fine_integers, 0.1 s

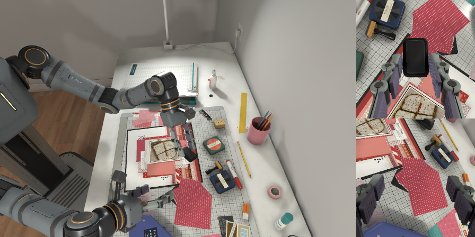R 687 98 138, 15 80 -57, 90 12 41, 84. L 678 274 129, 51 -29 -81, -29 -94 16, 36. Camera 890 -70 743, -37 54 -75, 85 53 -4
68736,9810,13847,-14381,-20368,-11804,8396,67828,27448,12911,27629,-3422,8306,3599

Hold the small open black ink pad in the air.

68755,9349,13917,-15303,-17865,-12376,8395,68266,23290,14275,27288,-3336,8124,0
